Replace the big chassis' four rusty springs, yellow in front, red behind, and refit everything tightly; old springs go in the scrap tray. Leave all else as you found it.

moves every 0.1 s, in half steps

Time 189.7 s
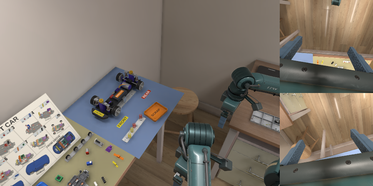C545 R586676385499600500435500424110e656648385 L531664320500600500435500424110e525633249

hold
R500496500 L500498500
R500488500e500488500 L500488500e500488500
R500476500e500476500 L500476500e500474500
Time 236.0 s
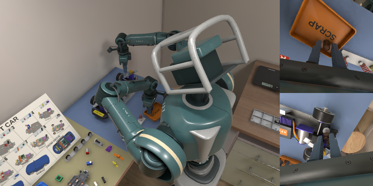C545 R469703509500600500501500600014e541643489 L507732444500600500463500407025e464644392

R518434476500512500500 L500488500
R538454453500512500500e552460513 L500474500500498500500
R555484434500512500500 L501452498500492500500
R565510422500512500500 L498436493500484500503
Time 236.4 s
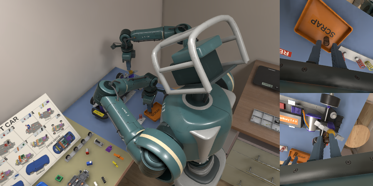C545 R478695498499600501510500600014e551636491 L507725444500600500466500406025e463641391

R566532417498512499500 L484442476500478500500
R565542419498512499500 L467462453500472500500
R564546420498512499500 L454488431500470500500e452462448
R564544420500512500500 L446506419500468500500e450468441
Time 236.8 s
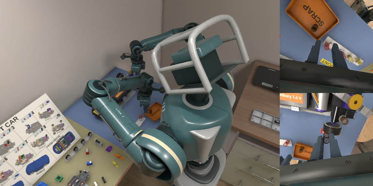C545 R492704481500600500518500598014e563636494 L500719433500600501486501401028e456633383

R565544419500514500500 L444514415500468500500
R564544420498514499500 L444516415498470499500
R564544420498512499500e523508504 L443516413497470500500
R565544422498512499500e514510502 L443516416499470502500
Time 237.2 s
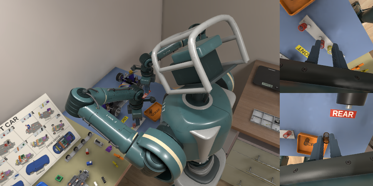C545 R505713465500600501528499596014e570639496 L488722415500600500508500400028e445629369

R563542425500512500500e509512502 L448516420500468500500
R553542432500512500500e500514503 L453514430500470500500
R535538454500510500500 L468516451500474500500
R518532479498508499500 L483518474497480500500
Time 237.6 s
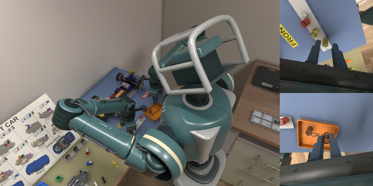C545 R515722453500600501535499594014e571641496 L480725402500600501528501404028e438628356

R507518495 L494512492
hold
L500500500500500500500
hold
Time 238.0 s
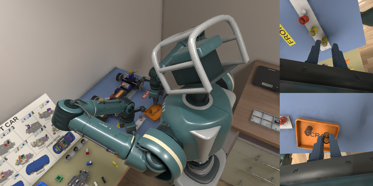C545 R515723453500600500536500593014e570642496 L479726402500600500531500405028e438629355

L500502500
L495510503
L491520508
L492526506
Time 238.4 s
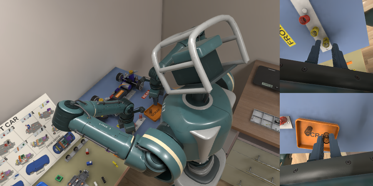C545 R515723453500600500536500593014e570642496 L478729403500600500531500405028e438630356

R500502500 L496526502502500501472
R500508497 L500516500
R501516496
R501524496 L500500500
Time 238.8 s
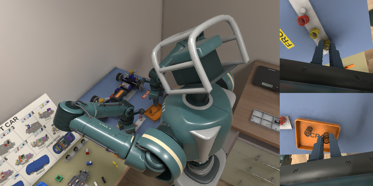C545 R515725452500600500536500593014e570643496 L478732403500600500531500405015e437632357

R501528498
R501526498
R500520500500500500510 L500498500
R500512500 L500488500500502500500
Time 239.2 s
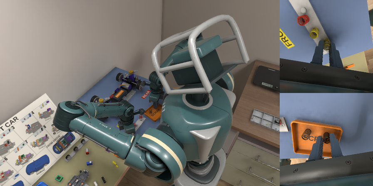C545 R516730452501600500536500593022e568646497 L478732403500600500531500405015e437632357

L500472500500504500500e505480494
L499450502500506500500e506464484
L495432506498508499500
L476432524498508499500
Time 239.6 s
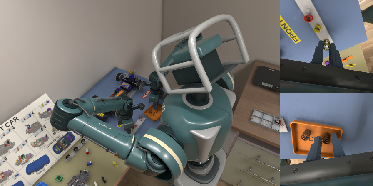C545 R516730452500600500536500593024e568646497 L477722403500600500527500404015e438626353

L454440544500508500500
R500494500 L439448558500508500500
R500484500 L432454566500508500500
R500470500500496500500 L430456569500508500500e505502515
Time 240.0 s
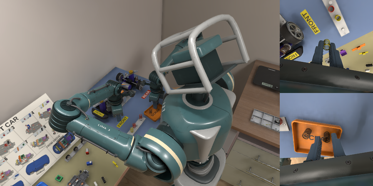C545 R516728452501600500536500593024e568645497 L464710416501600500521500402015e438625351

R496458499500490500503 L430458569500508500500e507502522
R484458488499484502500 L431456570502510501500e509504529
R468466475500480500500 L430458569502510501500e511508536
R453486462500478500500 L430460569502508501500
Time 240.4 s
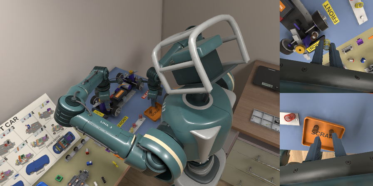C545 R511720449500600500524500597027e566641496 L449701430500600500514500401015e440626357

R444502454500478500500e415490482 L427464569502508501500
R441512452500478500500e411498478 L427474572502508501500
R444514454500478500500e417502473 L427490572502508501500
R450514460499478502500 L442520558502508501500
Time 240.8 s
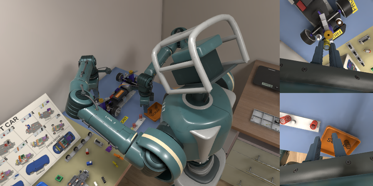C545 R499723439501600501508499600027e548641491 L434697445501600500509500400015e444631369

R459510467499478502500 L459542538502508501500
R471504475499482502500 L479544519500508503500
R483504486500486500500 L492536506
R492502493500492500500 L499520502
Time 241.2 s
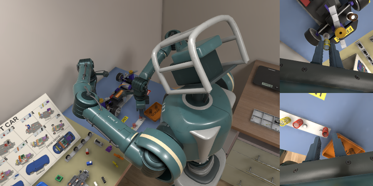C545 R494724435500600500496500600027e540642488 L430705448500600500504500400015e446639375

hold
hold
hold
R494510500 L499506502
R492520501 L499512502
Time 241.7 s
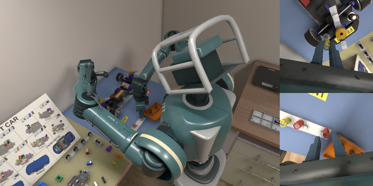C545 R493725434500600500496500600027e539642487 L430706448500600500505500400015e446640375

R494528500 L499516502500502500500
R499526502500500500472 L500516500
R500516500 L500520500
L500524500
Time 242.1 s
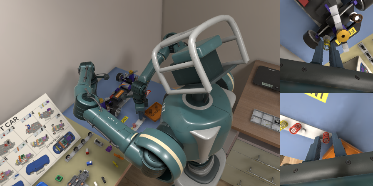C545 R493730434500600500496500600027e537645487 L430710448500600500504500400015e446642376

L500524500
R500500500 L500522500
L500514500
hold
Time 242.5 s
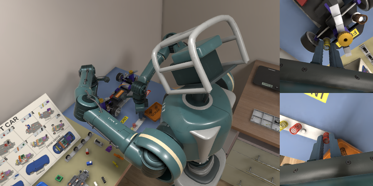C545 R493730434500600500496500600015e537645487 L430714448500600500504500400015e446644376

hold
hold
R500486500 L500500500500500500511
R499470502 Le503492503
R495448512
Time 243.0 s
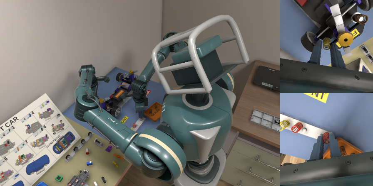C545 R493727435500600500496500600014e538644487 L430714448500600500504500400025e446644376

R493436526
R483436554 L500500500
R476444580 L500498500
R472452593e542480513 L500492500
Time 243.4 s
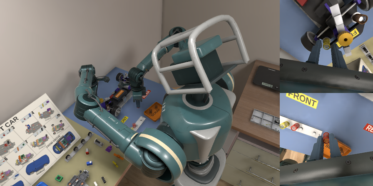C545 R489714445500600500496500600014e546638490 L430714448500600500504500400026e446643376

R470456596 L500484500
R469460597 L500468500
R470466599 L501454498
R469470600 L511446494
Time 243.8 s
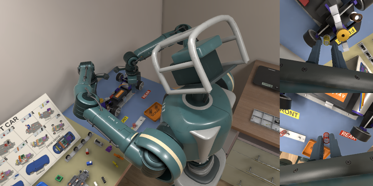C545 R483705465500600500496500600014e552636492 L430708448500600500504500400026e446640376

R469474600 L522450487
R469476600 L539468473
R469478603 L557488462e483462459
R467480602 L565504459e484468460
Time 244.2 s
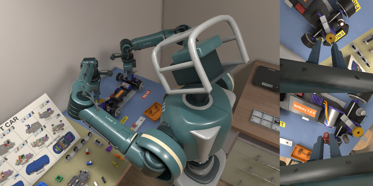C545 R477700484500600499496501600014e551637492 L436701445499600500504500400026e444633369

R467486602 L561512460e488476468
R470500596 L543526471
R473516583 L526536483
R484528552 L512536492
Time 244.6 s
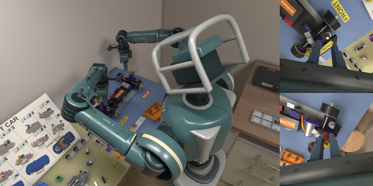C545 R470699506500600499496501600014e543640489 L448705437499600500504500400026e442631365

R492530522 L504524498
R499520504 L502512501
L500504500
L500500500
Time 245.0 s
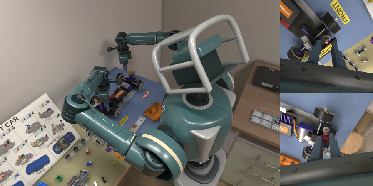C545 R469703509500600500496500600014e542643489 L448709437500600500504500400026e441632365

hold
R498500499 L500500500
R500506500 L500510500
R500514500 L499520502
R500516500 L499524502
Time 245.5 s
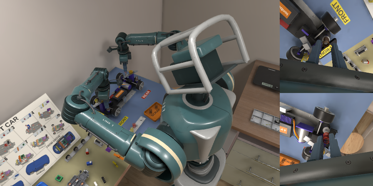C545 R469704509500600500496500600014e542643489 L448710437500600500503500400026e441633365

R500516500 L499522502500500500474
R500520500 L498514499
R500524500 L498506499
R500524500
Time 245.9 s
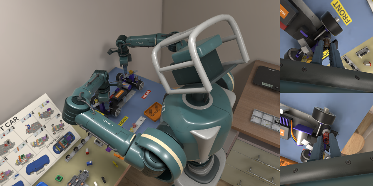C545 R469709509500600500496500600014e541645489 L448713437500600500503500400015e441635366

R500520500
R500514500
hold
hold
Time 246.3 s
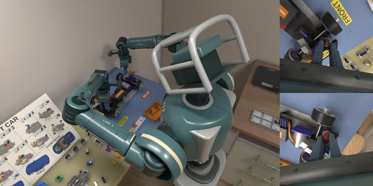C545 R469711509500600500496500600014e541647489 L448713437500600500503500400015e441635366

R500504500500500500511 L500486500500502500500
L500466500500506500500
L502440501500510500500e507468492
L507426501500514500500e509462492
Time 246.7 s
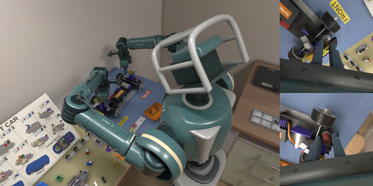C545 R469712509500600500496500600025e541647489 L448707437500600500500500400015e441632365

L537444500500514500500e511468499
R500496500 L569476499498514499500e513478509
R500488500 L595510500498514499500e519488524
R500476500 L605530501500514500500
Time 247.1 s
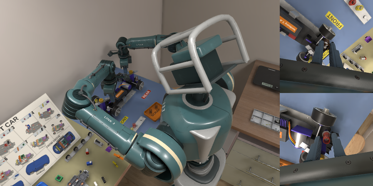C545 R469711509500600500496500600025e541646489 L460700437500600500489500401015e444626366

R500456500 L609542499500514500500
R504440498 L609542499500514500500
R522442487 L608542501500514500500
R543456471e551464515 L611542501500514500500e540506551
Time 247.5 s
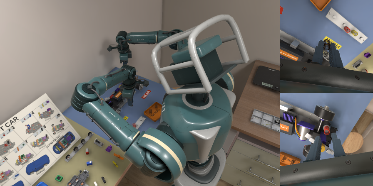C545 R471700508499600500495500600025e544641490 L483709437500600500479500402015e450628375

R564478460 L611542501500514500500e548508555
R573500452 L606540500500514500500e551514555
R563524462 L601544500498514499500e550522552
R542542473 L589546501498514499500
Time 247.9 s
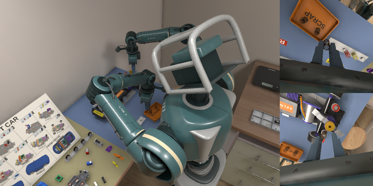C545 R485699499499600501496499600025e559638494 L506718438500600500469500405015e461631387

R519542487 L557544502501510498500
R507532495 L523536501501508498500
R501518498 L503522500
L500508500500502500500
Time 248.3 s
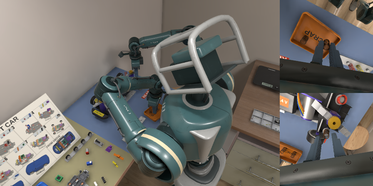C545 R487706497500600500496500600025e562640495 L514725438500600500463500407015e465636391

hold
hold
R500510500 L499506502
R498520499 L500516503e499518504
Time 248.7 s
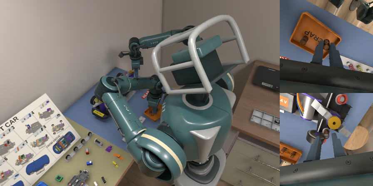C545 R487707497500600500496500600025e562641495 L514726438500600500463500407015e465636392

R500524500 L502524501e492534503
R500522500500500500474 L502528501e492538503
R500514500 L500526500e493530502
L500522500500500500510e494524500
